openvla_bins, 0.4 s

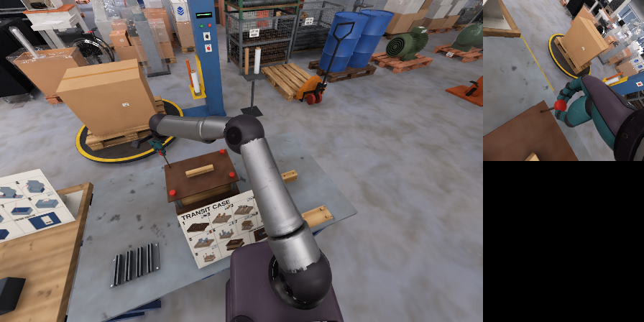R -381 -46 797, 1 63 78, -77 -49 40, 18, tips 15 27 124, 24 60 125, 8 61 125, -10 43 56, -22 42 51. Base. Camera 1699, 0 -63 -77

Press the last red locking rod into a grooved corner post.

128 163 171 128 128 128 9 128 128 128 128 128 128 128 128 128 128 128 128 128 128 128 128 128 128
